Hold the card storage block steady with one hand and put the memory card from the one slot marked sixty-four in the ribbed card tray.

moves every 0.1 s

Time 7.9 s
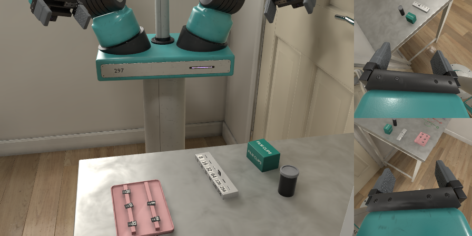C529 R432562477556539427431473432094 L566561496470552420424537553094

R500500500500500500496
R505502496500497499500 L496503495502500501500
R512506488501494496493 L489509487506499503494
R519510480502490494500 L482515478510498504500
R524513476502486493494 L477519472513497504491
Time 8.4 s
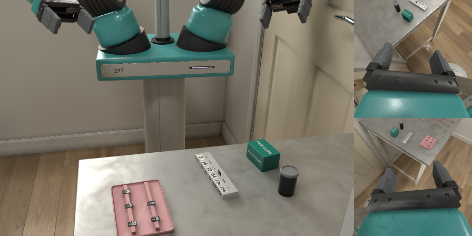C529 R438565471567536435438478424081 L561566489469559425421527555084

R529515472502484492500 L474522467514495504500
R530515470502484492493 L473523466513493503496
R530516469502484493500 L472523466512491502500
R530517469503483494494 L472523466510490501496
R526514474502486496500 L478518471507491500500
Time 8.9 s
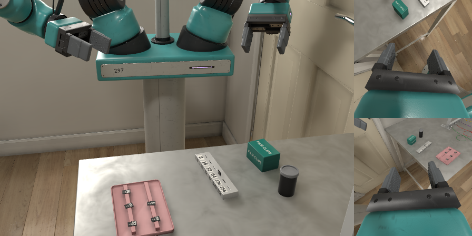C529 R454574454587529461462489408066 L547578470476573436412512547076

R518510482501490498500 L486513480505493500500
R512506488501493498500 L491507488503494500500
R511506488501494499500 L491507488502495500500
R511506489501494499500 L491507487501495500500
R512507488501494499493 L490508486501495500496
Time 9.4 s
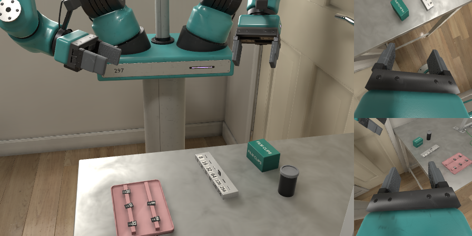C529 R461577447593527473475492404066 L541583463482577438408509538076

R519511480502490499500 L484513479502491499500
R528515471503485499486 L478518469502486499492
R532520466503483501500 L473522464500484499500
R532519466502483502479 L474521465498483499496
R532520465502484504500 L474520465497483500500
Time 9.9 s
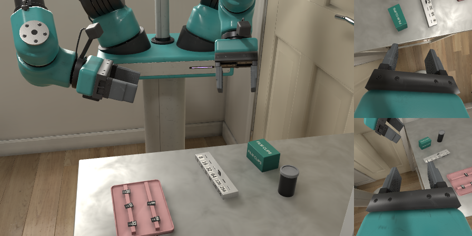C529 R477586431596529502503497400058 L529593446500577436401510512063

R532520465502485506475 L476519466495483500497
R531520466501487507500 L477518468493484501500
R532521465500488509486 L477518469492485502497
R532521465499489510500 L479516471491485502500
R531520464498491511495 L480515473490486502500
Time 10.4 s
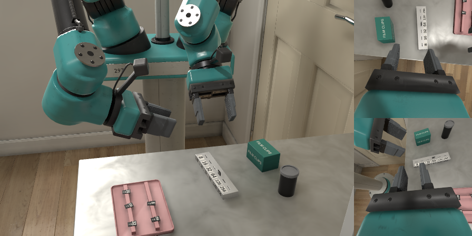C529 R494598413586544525528500404026 L517603429518568429402507482057

R528519466497494511500 L482513476490488502500
R526518469497496511497 L485512479491490503497
R520514476497498509500 L489509484493492503500
R514510483496499506500 L492506489495495502500
R507504490497500503500 L495503495497497501500
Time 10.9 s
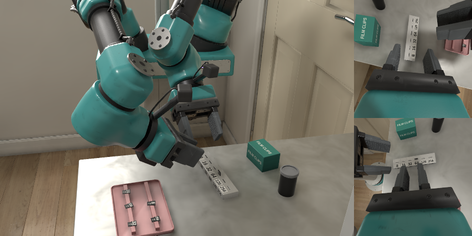C529 R504605400576558528534500406022 L511607420526559424405500467054

R503502496 L499501498
L500500500
hold
L500501500500500499495
L501506499
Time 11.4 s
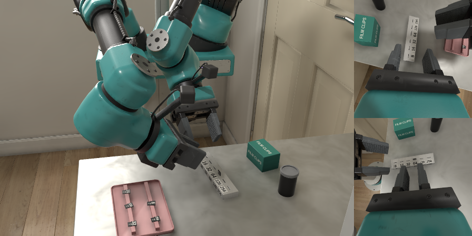C529 R505605399576559527534500406022 L511608419527559424406500466049

L503512498500501500493
L505516496
L504517496
L503514497
L502509498
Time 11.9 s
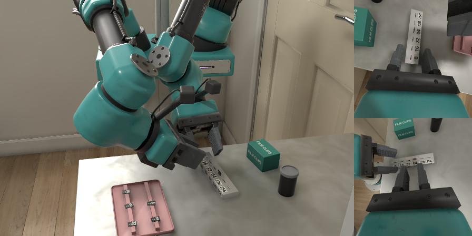C529 R505605399576559527533500406022 L513615418526559424406500467044

L501504498
L500502499500500499497
hold
L500500500500500500479
hold
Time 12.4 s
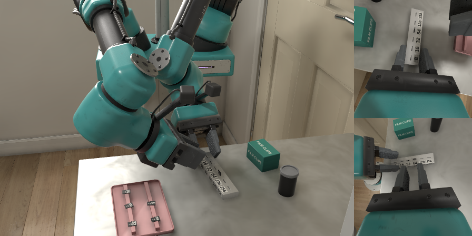C529 R505605399576559527533500406022 L513616417527559424406501467032

hold
hold
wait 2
R507504502 L500501500
R515508504500501500500 L500502500
R522512506
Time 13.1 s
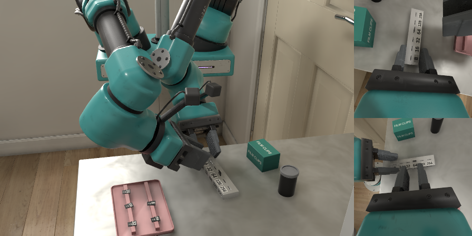C529 R508607400576559527533500406022 L513616417527559424406501467032

R524513506500501500500
R523515507
R518513506
R512510503
R507507502
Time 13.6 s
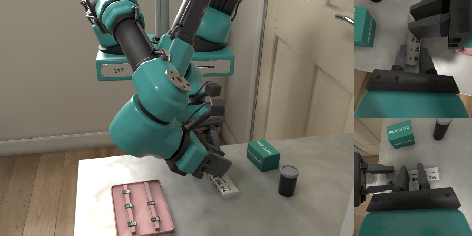C529 R518614403577559526532500405022 L513616417527559424406501467032

R503504501
hold
hold
R500500500500501500486
hold
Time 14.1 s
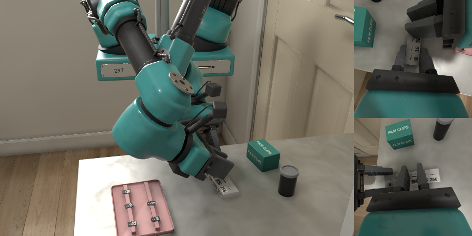C529 R519615403577559525531500405015 L513616417527559424406501467032

hold
hold
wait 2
R500498500
R500496500
R501492500
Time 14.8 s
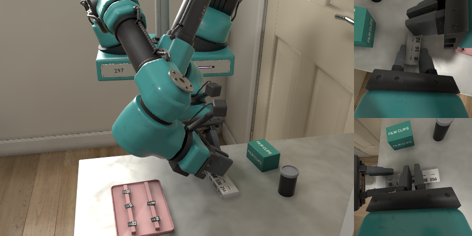C529 R519614404577559525531500405010 L513616417527559424406501467032

R500488500
R496484498500500501500
R489484496500501502500
R478490492499503503500
R467497488499504504500
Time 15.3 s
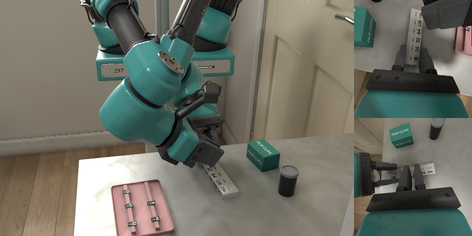C529 R512607401576562523529500404010 L513616417527559424406501467032

R461503486499505505500
R457504484499505506500
R457504484498505506500
R458506485498505506500
R463505487499505506500
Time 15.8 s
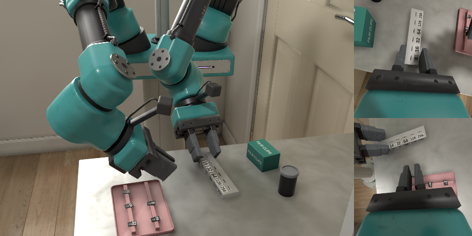C529 R490609393570570514519500402010 L513616417527559424406501467032

R468504489499504505500
R476502491499503504500
R483502493
R491501497500501501500
hold
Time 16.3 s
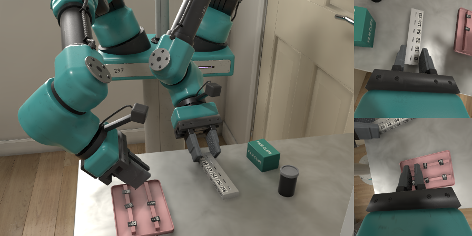C529 R480610389567573511515500401010 L513616417527559424406501467032

R500500500
hold
R500501500
R500504500
R499508500499501500500
R499510500
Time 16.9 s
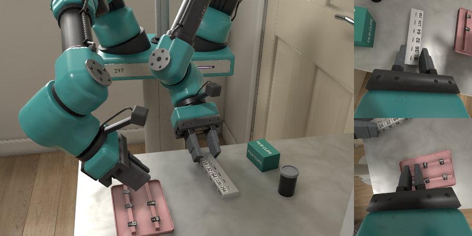C529 R480612389567573510515500401010 L513616417527559424406501467032

R499509500
R499508500
R500505500
hold
hold
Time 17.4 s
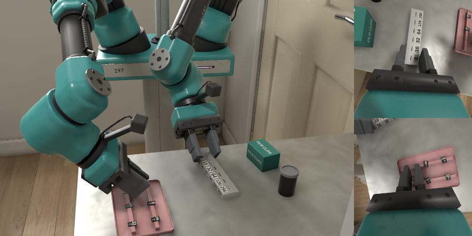C529 R479615389567573509514499401010 L513616417527559424406501467032

hold
R500500500500500500507
hold
hold
hold
R500498500 L500502501500500500514
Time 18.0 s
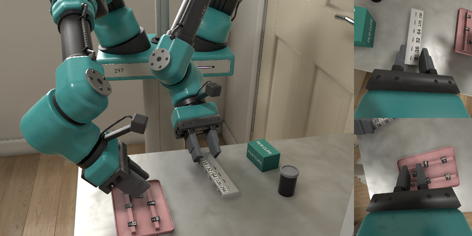C529 R480615389567573509514499401017 L513616417527559424406501467032

R500495500
R499489500 L500497501
R497483500500500500503 L500487502
R493477499500500500514 L498476506499500500503
R486473498 L495469512
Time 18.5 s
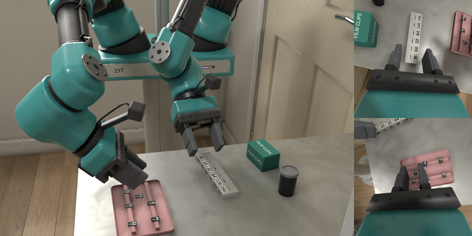C529 R479610389567573509514499401023 L513613418527559424406501467049

R480473497500500500519 L493469517500500500504
R477475497 L492471521
R478480497501500500515 L493478521
R482486498 L494484518
R488492498500500500500 L496491512
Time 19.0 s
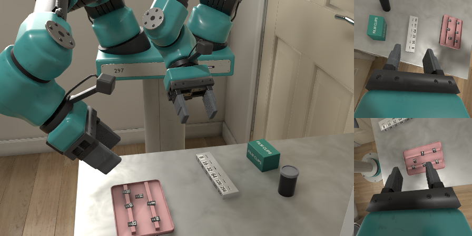C529 R468597387567573510514500401055 L509599428527558423406500467053

hold
L500500501500500500503
hold
L500500500
hold
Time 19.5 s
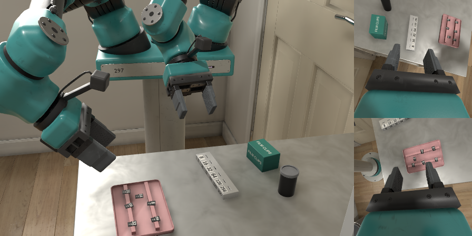C529 R466596387567573510514500401055 L509597431527558423406500467056

hold
hold
hold
hold
hold
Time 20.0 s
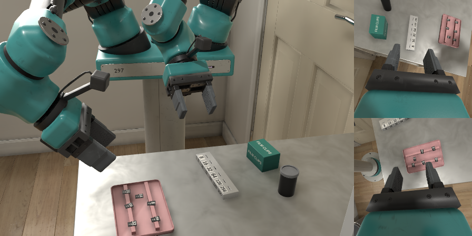C529 R466596387567573510514500401055 L508597431527558423406500467056

done
